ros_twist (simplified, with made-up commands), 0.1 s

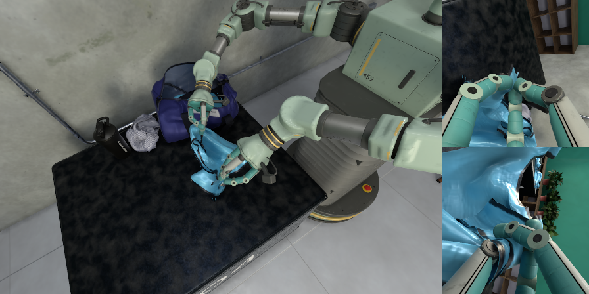R 651 -240 265, 61 72 -33, 59 -13 79, 28, tips 0 16 137, 0 -21 136, 30 4 128. L 671 -22 319, 78 -13 -61, 62 17 76, 0, tips 0 5 147, 11 -6 147, -6 -3 147. Camera 766 204 834, -22 -50 -83, -85 52 -9

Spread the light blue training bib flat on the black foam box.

right_twist: {linear: {x: 0.185, y: 0.030, z: 0.105}, angular: {x: 0.13, y: -0.13, z: -0.24}}
right_gripper: {position: 0.046}
right_thumb: {thumb_x: 0.000, thumb_y: 0.000, thumb_z: 0.000}
right_index: {index_x: 0.000, index_y: 0.000, index_z: 0.000}
right_middle: {middle_x: 0.000, middle_y: 0.000, middle_z: 0.000}
left_twist: {linear: {x: 0.143, y: 0.036, z: 0.131}, angular: {x: 0.05, y: -0.32, z: -0.09}}
left_gripper: {position: 0.020}
left_thumb: {thumb_x: 0.000, thumb_y: 0.000, thumb_z: 0.000}
left_index: {index_x: 0.000, index_y: 0.000, index_z: 0.000}
left_middle: {middle_x: 0.000, middle_y: 0.000, middle_z: 0.000}
